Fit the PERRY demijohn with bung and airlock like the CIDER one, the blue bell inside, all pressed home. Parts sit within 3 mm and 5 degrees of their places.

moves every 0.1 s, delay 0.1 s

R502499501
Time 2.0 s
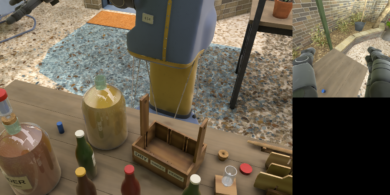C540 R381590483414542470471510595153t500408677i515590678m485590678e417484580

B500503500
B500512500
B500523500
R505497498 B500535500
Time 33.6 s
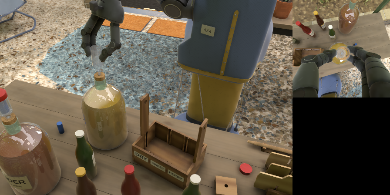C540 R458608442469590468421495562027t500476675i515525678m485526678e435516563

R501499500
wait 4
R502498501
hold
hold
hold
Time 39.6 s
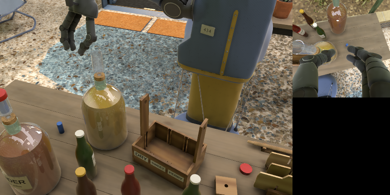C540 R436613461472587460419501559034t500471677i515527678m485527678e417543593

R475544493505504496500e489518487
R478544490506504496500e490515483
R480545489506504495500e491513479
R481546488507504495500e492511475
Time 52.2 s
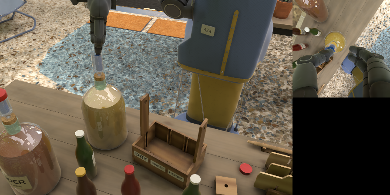C540 R458604451486599502486496599045t500465677i515533678m485533679e445507555

R502500500
hold
R501500501
R501501501
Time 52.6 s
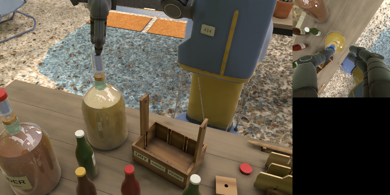C540 R458604450486599502486496599045t500465677i515533678m485533679e444508555

hold
R502500500
R502501500
hold
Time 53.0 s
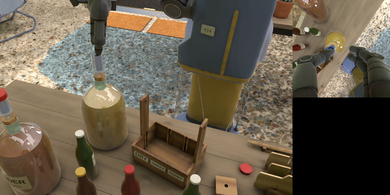C540 R458605450486599502486497599045t500466676i515533678m485533679e444508555

R501498501
hold
hold
hold
hold
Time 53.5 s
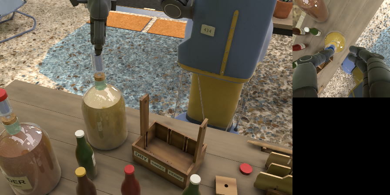C540 R458605450486599502486497599045t500466676i515533678m485533679e444508555

hold
R502500501
hold
R501500500
R500500500
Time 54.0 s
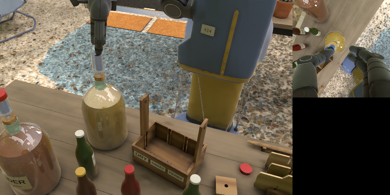C540 R458605451486599501486497599045t500466676i515533678m485533679e444508555

R499500500
R499500500500500501500
R499500500
R499500501
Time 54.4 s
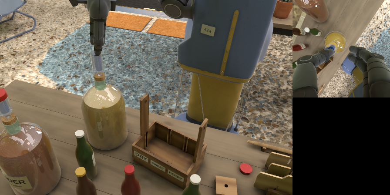C540 R457605450486599501486497599045t500466676i515533678m485533679e444508555

R500497501
R501494501
R501487500e511490503
R502482499e519482505
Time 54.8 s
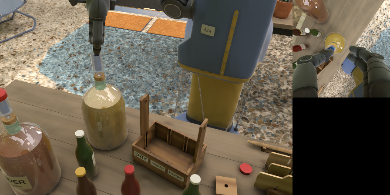C540 R457604450485599501486497599045t500466676i515533678m485533679e444508555

R504482492e518485498
R505487485e512492488
R504493480e508497482
R504496481e506499483
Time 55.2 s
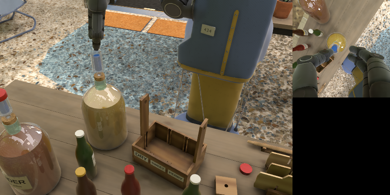C540 R457598447485599501486497599045t500466676i515533678m485533679e452502553

R503497489
hold
hold
hold
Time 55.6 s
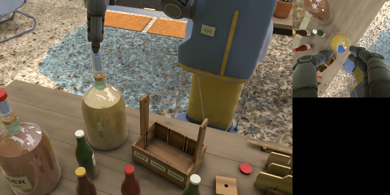C540 R458597442485599502486496599045t500466677i515533678m485533679e454501549

R502491500t500496500i500504500m500504499
R504485500499498500500t500495500i500506500m500505499
R513487499498493501500i500505500m500505500
R524495499496488503500
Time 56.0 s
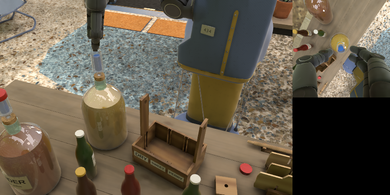C540 R458595442485599501486497599049t500464677i515535678m485535678e455500550

R536500497495485504500e502497507
R544503495495483504500e503497504
R549506493495482503500e503498499
R552508493495482503500e502499496
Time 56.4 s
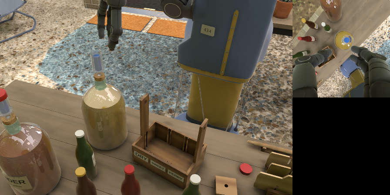C540 R471594440481598491465502594055t500461676i515538678m485538678e457498552

R553509493495482502500
R553511492496482502500e491509483
R552512492496482502500e492510479
R552513491496482502500e500505480
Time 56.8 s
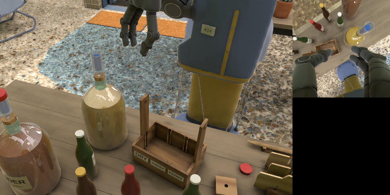C540 R493598436479596480441505581055t500461676i515538678m485538678e459498548

R553514492496481502500e506501481
R553515492497481502500e509500479
R551517491497482502500e510500477
R550518490497482502500e510501475
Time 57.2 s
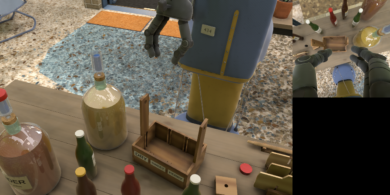C540 R515604431482594470422505562055t500461676i515538678m485538678e463497538

R548520490497481502500e511502473
R548522490498481502500e512503471
R547524490499481502500e513505468
R545525489499481502500e513507466
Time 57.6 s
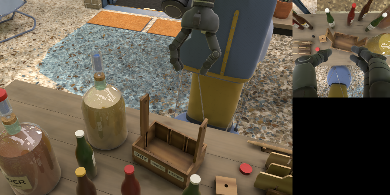C540 R535613426487592462408503539055t500461676i515538678m485538678e470496526

R543527488499481502500e513509465
R541530488500482502500e514511463
R539533487501482502500e514514461
R537534486501481502500e514517459
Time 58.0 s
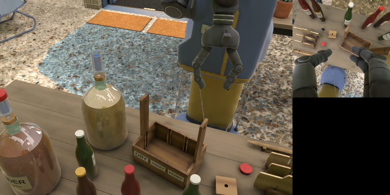C540 R554625421494591459401499512055t500461676i515538678m485538678e478499511

R534537486502481502500e513520458
R531540486504482503500e514522457
R527543485505482503500e515526456
R524545484506483503500e516528457
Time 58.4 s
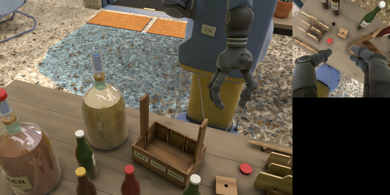C540 R568641415501593462401495485055t500461676i515538678m485538678e486506493

R520546483506484504500e517529458
R518547483507484504500e520531458
R518547484509484504500e524531459
R517547484510485505500e529531461
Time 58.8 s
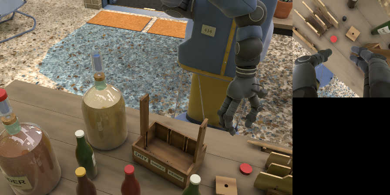C540 R577661407504596473408493461055t500461676i515538678m485538678e495517475

R518544484510487505500e534532463
R519540484510488505500
R519532487508490504500
R518525490506492504500
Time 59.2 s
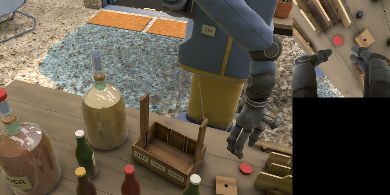C540 R583679401502599487418494444055t500461676i515538678m485538678e509530459

R514516493504494503500
R510510496503496502500
R505504498
hold
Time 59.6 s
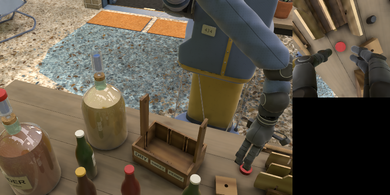C540 R590689397497600497425496434055t500461676i515538678m485538678e520537452

hold
hold
R500499501500500500500
R501500501
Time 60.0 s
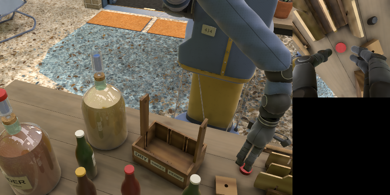C540 R590690397497600497425496433055t500461676i515538678m485538678e521537452

R501508501
R500517501t500503500i500496500m500497500e496519489
R500524501i500498500e494526486
R500525501i500497500m500497500e491529485
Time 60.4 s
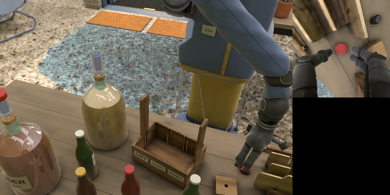C540 R590695397497600497425496433053t500462677i515537678m485537678e521540450

R501520502t500503499i500497499m500497499e490527487
R501513502500500500500t500501500i500499500m500499500e491523490
hold
R500501501t500499501
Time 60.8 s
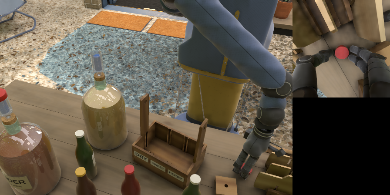C540 R590702397498600498425497433047t500465676i515535678m485535678e517551445

hold
Rt500498501
Rt500503501i500496500m500496500
Rt500504500i500495500m500495500
Rt500504500i500495500m500495500
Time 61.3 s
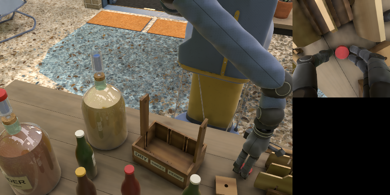C540 R590702397498600498425497434045t500466677i515533678m485533678e516552444

Rt500505500i500495500m500495500
Ri500495500m500495500
Rt500505500i500495500m500495500
Rt500501500i500495500m500499500
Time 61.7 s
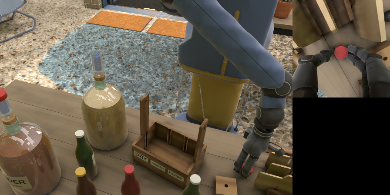C540 R590702397498600498425498433038t500467677i515527678m485527678e516552444

Rt500504499i500499499m500498499
Rt500509497i500496498m500495498
Rt500514496i500493497m500492497
Rm500492498
hold
R500499500
R500492500m500492498
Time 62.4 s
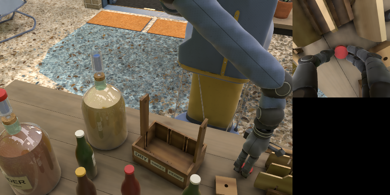C540 R590702397498600498425498433035t500469676i515526677m485526678e516552444

R499481501498502500500t500511497i500492498
R495467504494506499500
R489457509491509497500
R480454515489512496500
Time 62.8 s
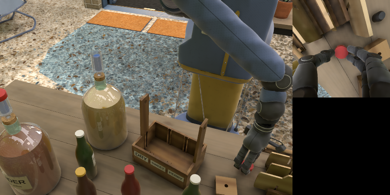C540 R589695398498600494423495437035t500470676i515526677m485526678e513547448

R473455519489514496500
R469458521489514496500e457470534
R468460521489514496500e459471536
R466462522490514497500e461475537
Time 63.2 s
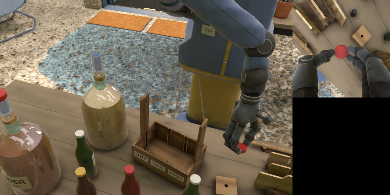C540 R579676405501597477412491454035t500470676i515526677m485526678e495533461

R465463523492514497500e462477539
R464465523493513497500e464478541
R463465522493513497500e466479542
R463465521494513498500e467481544
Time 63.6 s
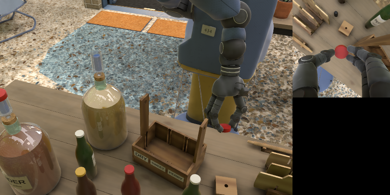C540 R563660414500593464404491474035t500470676i515526677m485526678e479522479

R463465521495513498500e468483546
R463466521496513498500e469485547
R462466521496512498500e469486549
R462466520497512498500e470489551
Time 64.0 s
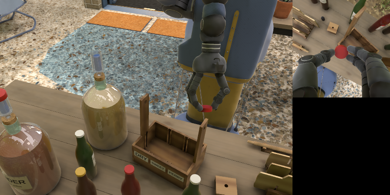C540 R547646424497590456400493494035t500470676i515526677m485526678e465514500

R461465519499513498500e471492552
R461465517500512498500e472495552
R461465516501512498500e474497551
R460466516503512498500e476500549
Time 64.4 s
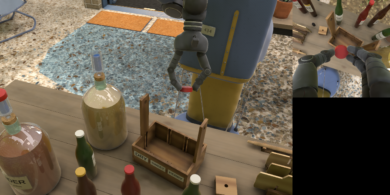C540 R530631432492588454401498512035t500470676i515526677m485526678e453510523

R459466515504512498500e478503547
R459466514505512497500e480504543
R458467513506512497500e483505539
R456468511508512497500e487505532
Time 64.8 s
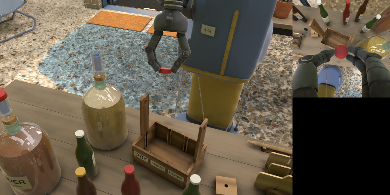C540 R512617439489591459404502529035t500470676i515526677m485526678e444510544

R454470510510512497500e490505525
R452473508512512496500e493504517
R451477507513511496500e497502510
R450484506514511496500e500500501
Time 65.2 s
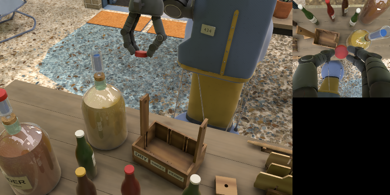C540 R491605445490596473411503545035t500470676i515526677m485526678e439512557

R451489505515510496500e509492497
R457494503513509497500e516486495
R466497502510507498500e513489492
R476499502508505499500
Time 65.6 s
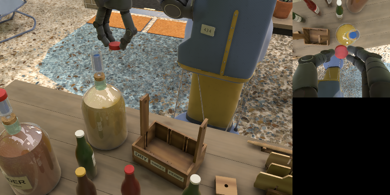C540 R471601448495600494418500558035t500470676i515526677m485526678e441510558

R484500501505503500500m500490497
R493500500502501500500
hold
hold
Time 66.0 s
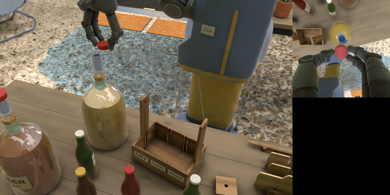C540 R463601449497600501421497562035t500470676i515526677m485526678e443509555

hold
R498498496496500505500
R494498493491500509500
R493500491487500510500
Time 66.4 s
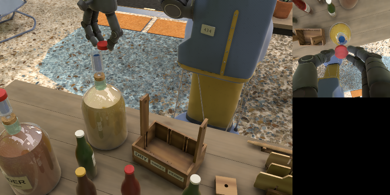C540 R462601448495600500421496562035t500470676i515526677m485526678e443509556

R493503491487500510500
R495504492492500506500
R497503492
R498502494499500501500e498502499
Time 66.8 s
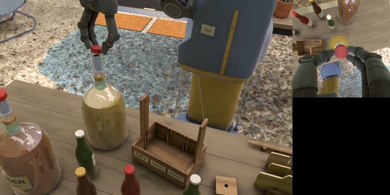C540 R458603444482597485422496562035t500470676i515526677m485526678e440511560

Re499501501
R501500500501500499500
R500501500503500497500
R500501498506500495500
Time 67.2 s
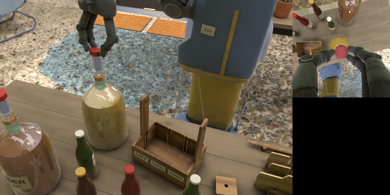C540 R457603442482597485422496562035t500470676i515526677m485526678e440511559

R500501498509500493500
R500501498511500492500
R500501498511500492500
R501500499507500495500
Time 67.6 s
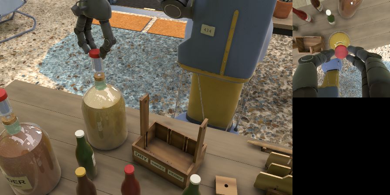C540 R457605442492600496421496562035t500470676i515526677m485526678e441511552

R501499500
hold
hold
Rt500508498i500494498m500493498
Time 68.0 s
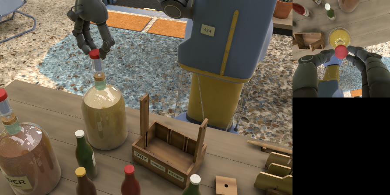C540 R457605442497600502421496562035t500470676i515526677m485526678e442511548

Rt500503500i500498500m500498500
Rt500499500i500501500m500501500
Rt500498500i500502500m500502500
Rt500497500i500503500m500503500
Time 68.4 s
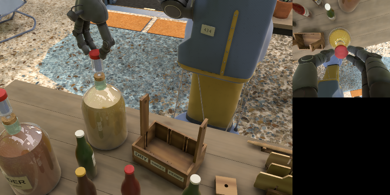C540 R457605441497600502421496562037t500468677i515527678m485527678e443511548

Ri500503500
Ri500503500m500503500
Rt500500499i500503500m500504500
Rt500500499
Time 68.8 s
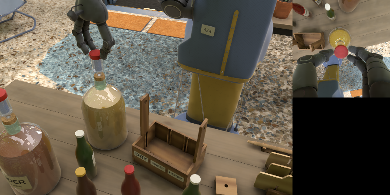C540 R457605441497600502421496562042t500466677i515531678m485530678e443511548

R502495501t500500501
R502491501t500500501i500501500e504497501
R502489501499500498500e500499505
R502490500497500496500
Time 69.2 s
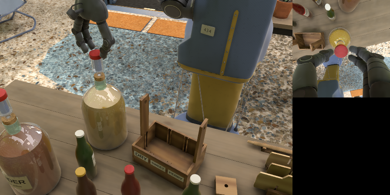C540 R457604442497600502421496562045t500465677i515533678m485533678e443510548

R502493500
R502496500
hold
R503498500
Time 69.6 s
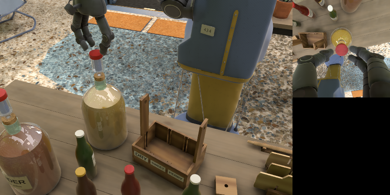C540 R457601441501600500421501562045t500466677i515533678m485533678e442510551

hold
hold
Rt500505500i500496500m500496500
Rt500512500i500488500m500488500
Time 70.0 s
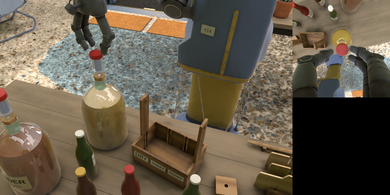C540 R457601441500600500421500562045t500466677i515533678m485533678e442510551

Rt500512500m500488500
Rt500513500i500488500m500488500
Rt500504498i500497499m500497499
Rt500517493i500487496m500486495
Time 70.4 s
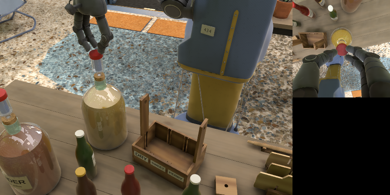C540 R457601441500600500421500562023t500477677i515523678m485523678e442510551

Rt500503500i500496500m500495500
Rm500498501
Rt500497502i500501501m500502501
Rt500516493i500487495m500488495
